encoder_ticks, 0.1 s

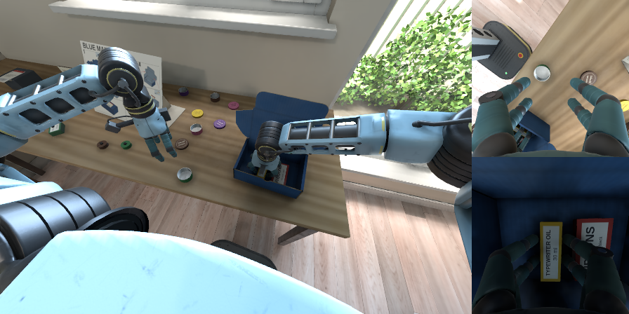R joints 102 5 -119 96 -93 62 2, 437 34 24, 21 0 -98, 0 -100 0, 34, tips 19 -25 131, 19 26 131, -19 25 131, -19 -25 131. L joints 132 94 -121 135 -84 100 87, 325 330 161, 0 0 -100, 72 70 0, 58, tips 18 37 131, 19 -38 131, -19 -37 131, -19 37 131. Torso joints 586. Base. Head 20 55. Camera 120 27 535, 53 20 -82, 34 -94 0
3212,2104,699,3145,986,2751,2075,34,19,-25,131,19,26,131,-19,25,131,-19,-25,131,3553,3117,675,3588,1097,3184,3038,58,18,37,131,19,-38,131,-19,-37,131,-19,37,131,586,0,0,2048,2278,2677

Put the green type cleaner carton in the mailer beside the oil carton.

3239,2118,722,3161,1012,2773,2064,34,19,-25,131,19,25,131,-19,25,131,-19,-25,131,3553,3118,675,3588,1097,3184,3038,58,18,37,131,19,-38,131,-19,-37,131,-19,36,130,586,0,0,2048,2277,2677
